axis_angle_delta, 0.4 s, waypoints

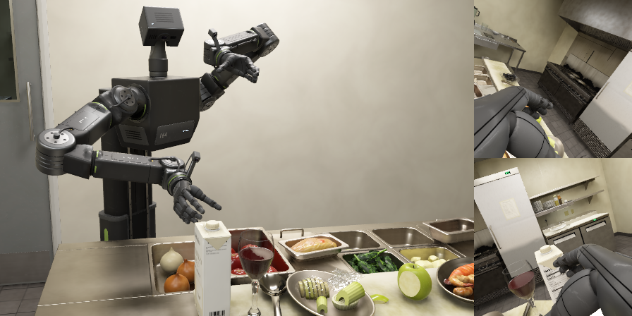R 542 -384 206, 90 9 -43, 18 -97 17, 81, tips 13 -10 103, 18 89 104, 3 90 105, -10 90 102, -24 88 86. L 430 -101 513, 39 -85 -34, -91 -42 1, 81, tips 13 10 103, 18 -89 104, 3 -90 105, -11 -90 102, -24 -88 86. Camera 1177 -1268 572, -52 82 -22, 84 54 2

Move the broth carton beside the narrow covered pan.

right position: -2.3 -2.9 -2.5; rotation: 0.57 -0.18 -0.80 18.1; thumb: 0.0 0.0 0.0; index: 0.0 0.0 0.0; middle: 0.0 0.0 0.0; ring: 0.0 0.0 0.0; little: 0.0 0.0 0.0
left position: 0.0 0.0 0.0; rotation: -0.83 -0.56 0.02 0.1
